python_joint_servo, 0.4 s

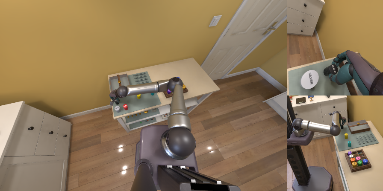R joints 6 98 82 102 -125 55 44, 402 420 65, 0 0 -100, 47 88 0, 29, tips 15 22 125, 24 67 126, 6 66 125, -10 40 66, -21 39 60. Torso joints 745. Base. Camera 11 158 815, 51 2 -86, 4 -100 0
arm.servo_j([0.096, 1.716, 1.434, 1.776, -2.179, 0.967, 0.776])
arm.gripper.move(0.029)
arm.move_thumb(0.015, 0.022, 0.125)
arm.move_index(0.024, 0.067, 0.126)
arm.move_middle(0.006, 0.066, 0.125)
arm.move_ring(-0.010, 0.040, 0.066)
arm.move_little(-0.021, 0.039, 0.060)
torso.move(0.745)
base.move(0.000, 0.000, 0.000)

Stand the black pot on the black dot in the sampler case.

arm.servo_j([0.122, 1.622, 1.537, 1.817, -2.044, 1.041, 0.734])
arm.gripper.move(0.012)
arm.move_thumb(0.018, 0.054, 0.114)
arm.move_index(0.021, 0.049, 0.120)
arm.move_middle(0.006, 0.053, 0.119)
arm.move_ring(-0.010, 0.040, 0.060)
arm.move_little(-0.020, 0.039, 0.055)
torso.move(0.742)
